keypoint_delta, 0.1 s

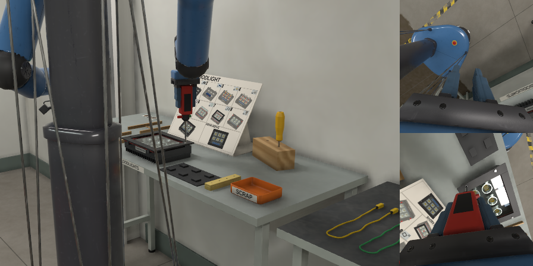R -51 349 1736, 0 100 0, -93 0 -36, 46. L -389 441 1459, 0 100 0, 10 0 99, 28. Base. Camera 557, 0 26 97, 100 0 0

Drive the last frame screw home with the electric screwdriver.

R501509500491500494509500503 L501500501499501501499501501 B500500500
